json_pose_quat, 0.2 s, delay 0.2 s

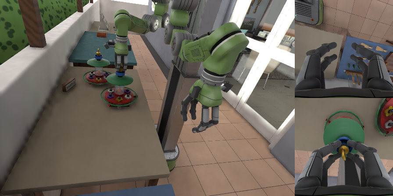R 344 132 233, 0 0 -100, 15 -99 0, 13, tips 19 -13 147, 18 16 147, -18 15 147, -18 -16 146. L 135 655 283, 0 0 -100, -21 98 0, 36, tips 18 26 147, 18 -26 147, -18 -26 147, -18 26 147. Base. Camera 404 1004 611, -23 -81 -54, -97 19 13
{"right": {"position": [0.344, 0.132, 0.233], "rotation": [0.000, -0.997, -0.076, 0.000], "gripper": 0.013, "thumb": [0.019, -0.013, 0.147], "index": [0.018, 0.016, 0.147], "middle": [-0.018, 0.015, 0.147], "ring": [-0.018, -0.016, 0.146]}, "left": {"position": [0.135, 0.655, 0.283], "rotation": [0.002, -0.104, 0.995, 0.000], "gripper": 0.036, "thumb": [0.018, 0.026, 0.147], "index": [0.018, -0.026, 0.147], "middle": [-0.018, -0.026, 0.147], "ring": [-0.018, 0.026, 0.147]}, "base": [0.000, 0.000, 0.000]}

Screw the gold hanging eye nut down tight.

{"right": {"position": [0.344, 0.132, 0.232], "rotation": [0.000, -0.997, -0.075, 0.000], "gripper": 0.000, "thumb": [0.019, -0.004, 0.147], "index": [0.018, 0.008, 0.147], "middle": [-0.018, 0.007, 0.147], "ring": [-0.018, -0.008, 0.146]}}
